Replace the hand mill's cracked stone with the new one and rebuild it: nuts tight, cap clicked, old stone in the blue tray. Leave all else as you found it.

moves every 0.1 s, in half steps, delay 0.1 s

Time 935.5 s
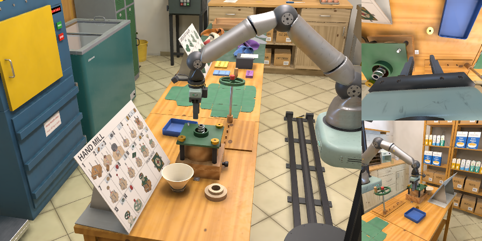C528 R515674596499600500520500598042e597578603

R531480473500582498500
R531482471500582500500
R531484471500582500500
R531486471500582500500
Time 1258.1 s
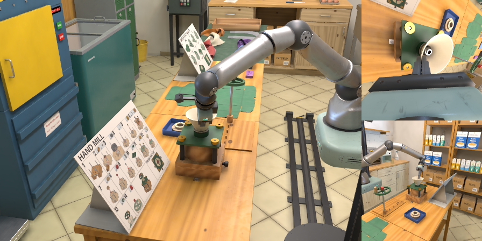C528 R518662554497587550496450587001e597584564

hold
hold
R500506502498500500528
hold
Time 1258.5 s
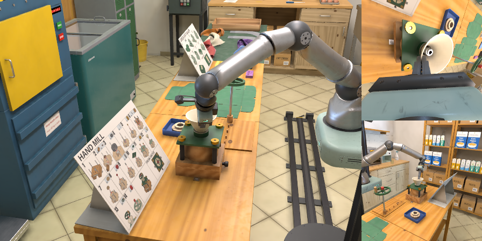C528 R518663554497586550496450586004e597584563

hold
hold
R501490494
R500474484
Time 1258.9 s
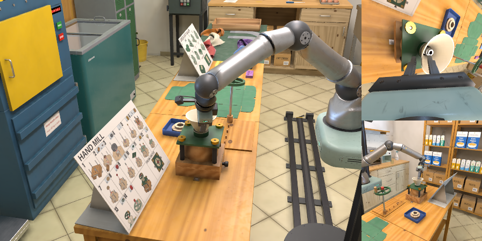C528 R518664554497587549496450587029e597584564

R502456478
R504446478500498498500
R509442491498490496500
R517444512497482492500
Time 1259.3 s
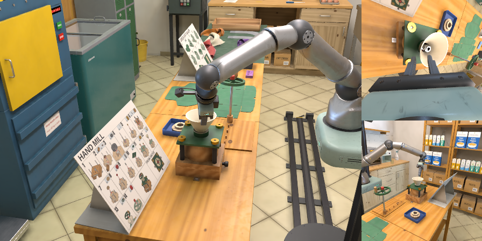C528 R519654550497587549494451587029e598583563

R524448541493474487503
R529452566492466481500
R533458582490460479500
R535464588490458481500
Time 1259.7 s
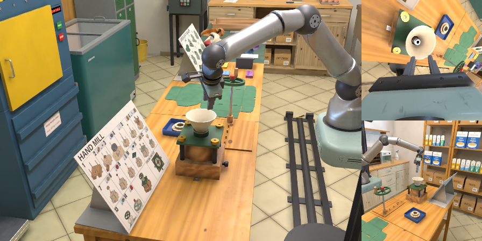C528 R524642560496590544469457585032e605573571

R534470592490458483503
R534476592490458483500
R532480594490456483500
R532482596490456483500
